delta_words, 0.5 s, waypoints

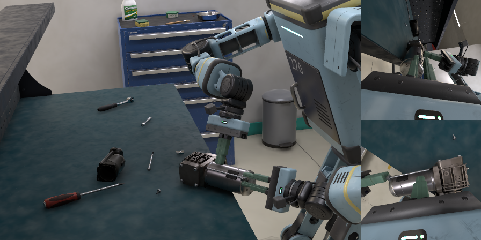R 79 612 1330, -27 90 -35, -81 -2 58, 0. L 146 632 1242, -81 -2 59, 23 -93 29, 14. Base. Camera 697, -2 34 94, 100 5 0

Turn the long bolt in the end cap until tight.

R left 1 down 11 away 1 tipaway 1 L right 1 up 2 away 2 tipnear 36 tipleft 26 close 14 B500500500
